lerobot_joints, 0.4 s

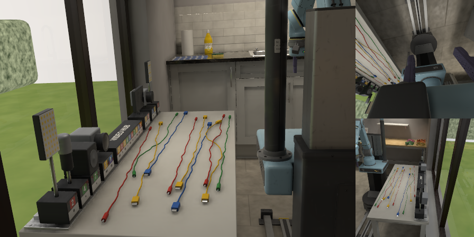R joints -5 18 1 119 -14 51 -7, 469 43 268, 0 0 -100, 0 -100 0, 72. Torso joints 520. Base. Camera -955 291 469, 95 16 -26, 14 -99 -6
{"j1.pos": -5.5, "j2.pos": 17.5, "j3.pos": 0.6, "j4.pos": 118.6, "j5.pos": -13.7, "j6.pos": 51.2, "j7.pos": -7.2, "grip.pos": 100, "t1.pos": 520.4, "forward.pos": 0.0, "left.pos": 0.0, "turn_left.pos": 0.0}

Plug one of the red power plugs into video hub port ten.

{"j1.pos": -5.8, "j2.pos": 16.9, "j3.pos": 1.2, "j4.pos": 119.6, "j5.pos": -13.6, "j6.pos": 49.7, "j7.pos": -8.0, "grip.pos": 100, "t1.pos": 520.4, "forward.pos": 0.0, "left.pos": 0.0, "turn_left.pos": 0.0}
